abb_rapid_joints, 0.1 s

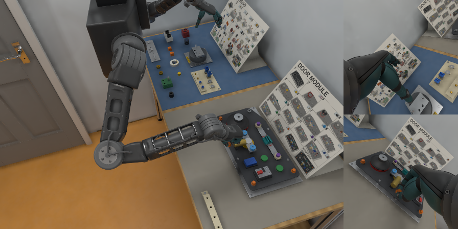R joints -36 49 29 126 62 -61 -11, 386 -412 132, 1 0 -100, 94 34 1, 0, tips 15 36 124, 16 58 125, 7 44 64, -10 41 57. L joints 5 42 -2 142 40 -95 25, 417 252 254, 0 0 -100, -98 20 0, 96, tips 15 12 123, 21 -106 124, 4 -106 125, -13 -107 122. Torso joints 467. Base. Camera 161 -1026 1097, 0 64 -77, 99 -10 -8
T_ROB_R: MoveAbsJ [-36.0,48.7,28.6,125.8,61.7,-60.7,-10.8], vmax, fine, tool0;
T_ROB_R: g_MoveTo 0.2;
T_ROB_R: Set_thumb [15.2,35.7,123.8];
T_ROB_R: Set_index [16.3,57.8,124.9];
T_ROB_R: Set_middle [6.6,44.0,64.0];
T_ROB_R: Set_ring [-10.0,41.5,56.7];
T_ROB_L: MoveAbsJ [5.5,42.3,-1.8,141.6,40.4,-95.5,25.1], vmax, fine, tool0;
T_ROB_L: g_MoveTo 96.0;
T_ROB_L: Set_thumb [15.0,12.1,123.1];
T_ROB_L: Set_index [21.0,-105.7,124.2];
T_ROB_L: Set_middle [4.0,-106.3,125.3];
T_ROB_L: Set_ring [-12.5,-106.8,121.6];
Set_torso [467.0];
Set_base [0.0,0.0,0.0];

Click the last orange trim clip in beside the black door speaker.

T_ROB_R: MoveAbsJ [-25.1,52.6,15.1,125.8,54.5,-60.5,-0.3], vmax, fine, tool0;
T_ROB_R: g_MoveTo 0.0;
T_ROB_R: Set_thumb [16.2,46.4,119.8];
T_ROB_R: Set_index [17.1,47.9,121.6];
T_ROB_R: Set_middle [6.6,44.8,63.3];
T_ROB_R: Set_ring [-10.0,42.2,56.3];
T_ROB_L: MoveAbsJ [5.4,42.3,-1.7,141.6,40.5,-95.4,25.1], vmax, fine, tool0;
Set_base [-0.1,0.0,0.0];
